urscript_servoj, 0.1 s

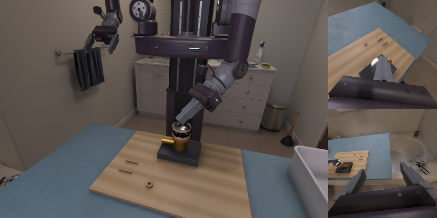R joints 84 -4 48 140 91 54 -6, 255 -309 1165, 81 10 -58, 14 -99 2, 94. L joints 6 30 64 89 125 51 -4, 424 86 993, 48 -59 -65, -78 -63 -1, 0. Torso joints 895. Base. Camera 882 170 1240, -87 -27 -42, -30 95 1
servoj([1.4708, -0.0667, 0.8313, 2.4363, 1.5887, 0.9509, -0.1000]) # right
rq_move(0) # right
servoj([0.1088, 0.5191, 1.1175, 1.5483, 2.1799, 0.8858, -0.0621]) # left
rq_move(255) # left
set_torso([0.895])
set_base([0.000, 0.000, 0.0000])

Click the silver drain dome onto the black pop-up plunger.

servoj([1.4655, -0.0685, 0.8303, 2.4374, 1.5929, 0.9505, -0.0979]) # right
servoj([0.1094, 0.5386, 1.1203, 1.5328, 2.1821, 0.8837, -0.0656]) # left
rq_move(254) # left
